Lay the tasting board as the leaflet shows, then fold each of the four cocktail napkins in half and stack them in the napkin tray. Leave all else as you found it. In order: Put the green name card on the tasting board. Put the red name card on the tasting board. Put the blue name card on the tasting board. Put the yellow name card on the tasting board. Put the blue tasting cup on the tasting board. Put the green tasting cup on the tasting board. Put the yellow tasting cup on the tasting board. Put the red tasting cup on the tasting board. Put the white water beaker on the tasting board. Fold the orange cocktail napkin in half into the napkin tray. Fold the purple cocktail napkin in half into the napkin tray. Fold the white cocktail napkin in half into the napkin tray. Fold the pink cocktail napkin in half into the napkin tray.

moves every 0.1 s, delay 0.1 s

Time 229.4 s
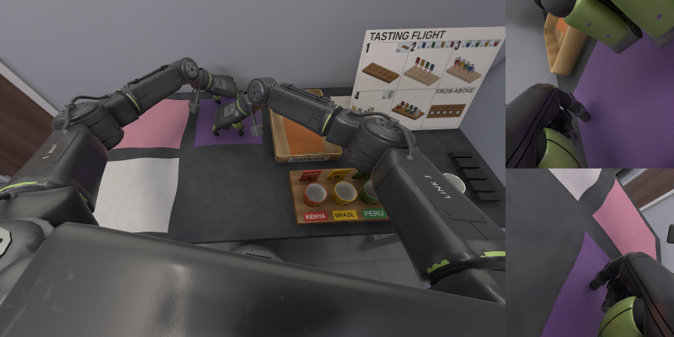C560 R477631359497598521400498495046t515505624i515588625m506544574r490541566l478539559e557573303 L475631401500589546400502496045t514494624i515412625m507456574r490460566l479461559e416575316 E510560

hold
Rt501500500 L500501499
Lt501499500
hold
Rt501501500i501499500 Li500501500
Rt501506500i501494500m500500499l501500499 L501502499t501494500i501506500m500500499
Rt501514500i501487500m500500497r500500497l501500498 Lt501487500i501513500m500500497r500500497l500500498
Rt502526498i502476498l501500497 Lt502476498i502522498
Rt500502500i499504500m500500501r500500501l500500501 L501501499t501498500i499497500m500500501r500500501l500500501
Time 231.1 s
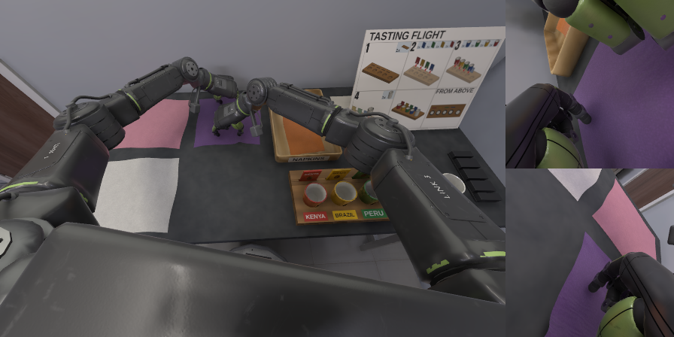C560 R476631359496598521400497495039t514510624i515584625m506544574r490540566l479539560e557573303 L475631401501589546400502497038t513489624i515417625m507456574r490460566l479461560e417575316 E510560

Lt503479497i502518498m500500497r500500497
Rt502498501 Lt502501500i500499500m500500501r500500501l501500500
Lr500500502l500500501
Rt502499501 Lt503511501i499488501l500500501
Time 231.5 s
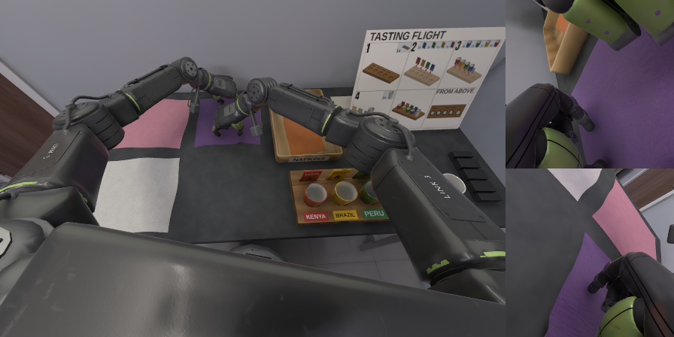C560 R477631359496598521400498495039t515509625i515582625m506544574r490540566l479539560e557573303 L475631401501589546400502497027t513481624i515422625m507456574r490460566l479461559e417575316 E510560

Rt502499500 Lt503510501i499496500
Rt501501500i500496500 Lt504508501i500501500
Rt501514498i501484498m500500498r500500498l500500498
Rt502528495i503471494m500500497r500500497l500500497 Lt504506501i500502500
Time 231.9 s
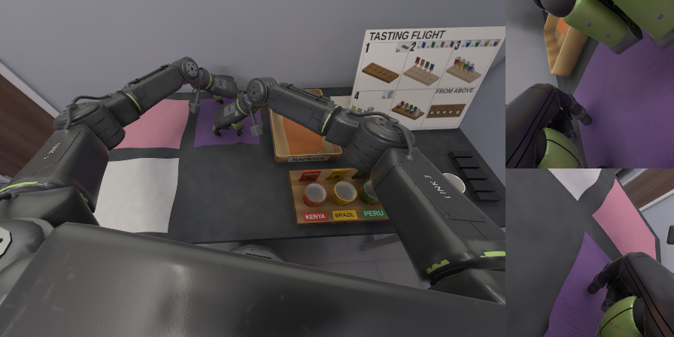C560 R477631359497598521400498495033t515512624i515576625m506544574r490541566l479539559e557573303 L475631401501589546400502497033t514486624i515419625m507456575r490460566l478461559e417575316 E510560

Rt501501500i500504500m500500501r500500501l500500501
Rt501493501i499513502m500500502r500500502l500500502 Lt503502500
Rt500485502 Lt502493499i501507499m500500499r500500499
R502501499t500487501 Lt502483498i501517498m500500497r500500497l501500498
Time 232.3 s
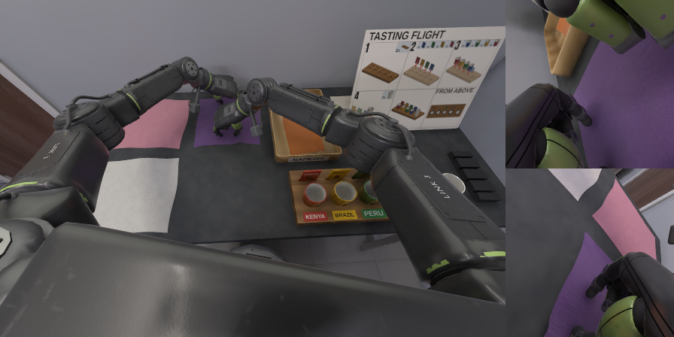C560 R476631359496598521400497495026t515520624i515578625m506544574r490540566l478539560e557573303 L475631401501589546400502497031t514484624i515422625m507456574r490460566l478461559e417575316 E510560

Rt501488501 Lt503474495i503525495
Rt501489500 Lt502503501i500494501m500500501r500500501l500500501
Lt502513501i499486502
Rt501491500 Lt502520502i498483502
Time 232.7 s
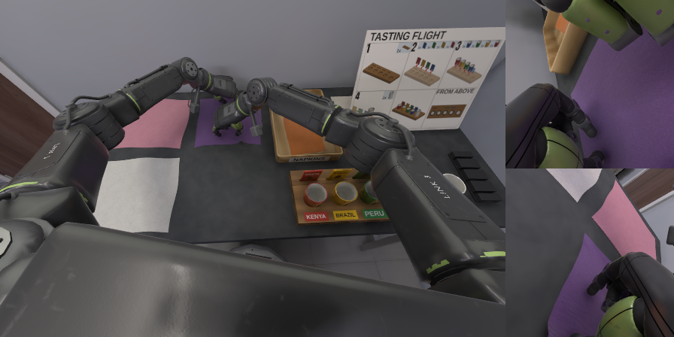C560 R476631359496598521400497495033t514513624i515579625m506544574r490541566l478539560e557573303 L475631401501589545400503497018t514475623i516428625m507456574r490460566l479461559e417575316 E510560

Lt502517501i499493500
Lt503513501i500498500
Rt502495501 Lt503510500
Rt501498500 Lt503502500
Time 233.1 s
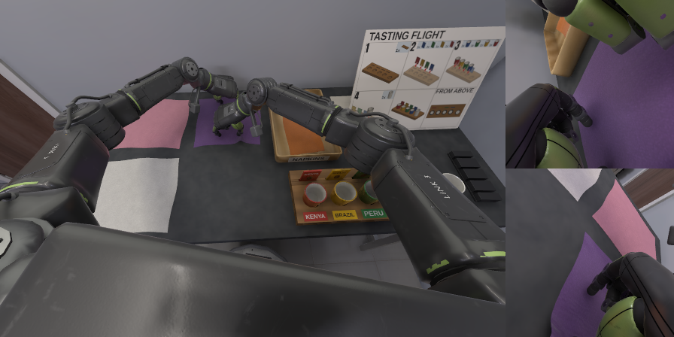C560 R476631359496598521400497495035t514511624i515579625m506544574r490541566l478539560e557573303 L475631401501589546400502497034t513487624i515421625m507456574r490460566l478461560e417575316 E510560

Rt501510499i500491499m500500499r500500499l501500499 Lt502490500i500506500m500500499r500500499l500500499
Rt502524496i502477496m500500497r500500497l501500497 Lt502478497i501517497m500500497r500500497l500500498
Rt503538490i504465489 Lt504465492i503529493l501500497
Rt500499501i499508501m500500501r500500501l500500501 Lt502502501i500495501m500500501r500500501l501500501
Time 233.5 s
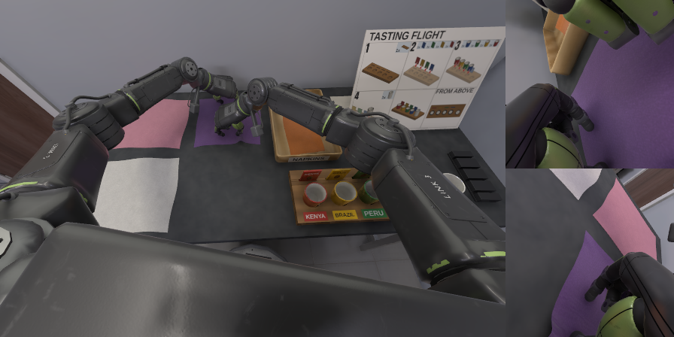C560 R477632359497598521400498495003t516532621i517557621m506544572r490540564l479539557e557573303 L474632401500589545400502496007t514469622i517438622m507456572r490460564l479461558e417575316 E510560

Rt499483503l500500502 Lt501516503i498485503
Rt499478504 Lt500526504i497479504l500500502
Rt500484502m500500501 Lt502520502i499490501
Ri500501500 Li500499500
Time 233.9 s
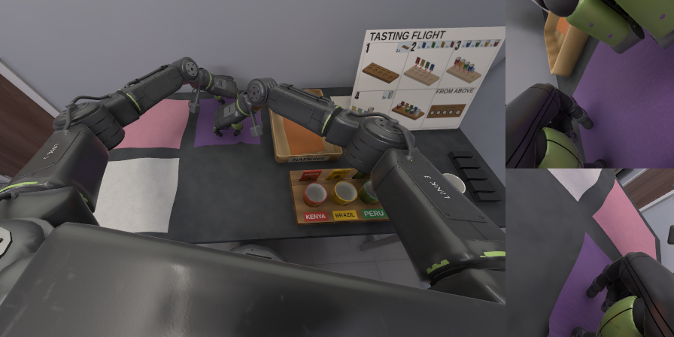C560 R476631359496598521400497495025t514520623i515577625m506544574r490541566l479539559e557573303 L475631401501589546400503497029t513483624i515422626m507456574r490460566l479461560e417575316 E510560

Rt501492501i500499500 Li500503500
Rt501499501i501500500 Lt502500500i500505499
Rt501507500i500495500m500500499r500500499 Lt502487499i501508499m500500499r500500499l500500499
Rt502516498i501487498m500500497r500500497l500500498 Lt503473495i502519496m500500497r500500497l500500497
